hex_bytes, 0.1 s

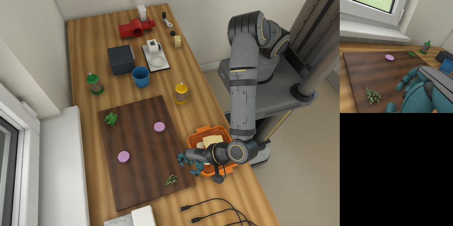R 55 703 222, -25 92 -30, -78 -1 63, 15, tips 14 20 90, 14 59 92, 5 37 62. Base. Camera 800, 0 85 53, 100 0 0

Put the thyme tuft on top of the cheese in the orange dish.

8067F9806800800800CEA800800800800800800800800800800800800
